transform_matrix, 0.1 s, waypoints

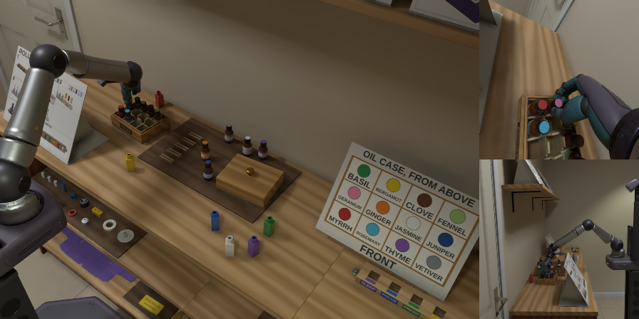R 684 223 84, 0 3 -100, 58 81 2, 13, tips 15 33 124, 24 61 126, 6 61 125, -10 43 56, -22 42 51. Base. Camera -330 -1042 1207, 60 43 -67, 59 -80 2
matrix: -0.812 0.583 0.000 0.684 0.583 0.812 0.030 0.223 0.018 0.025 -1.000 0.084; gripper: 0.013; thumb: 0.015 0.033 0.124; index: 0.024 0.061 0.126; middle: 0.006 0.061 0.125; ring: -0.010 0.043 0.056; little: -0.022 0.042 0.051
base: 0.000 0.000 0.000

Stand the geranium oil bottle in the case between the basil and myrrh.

matrix: -0.812 0.583 0.000 0.684 0.583 0.812 0.031 0.223 0.018 0.025 -1.000 0.088; gripper: 0.018; thumb: 0.015 0.029 0.125; index: 0.024 0.065 0.126; middle: 0.006 0.064 0.125; ring: -0.010 0.042 0.056; little: -0.021 0.042 0.051
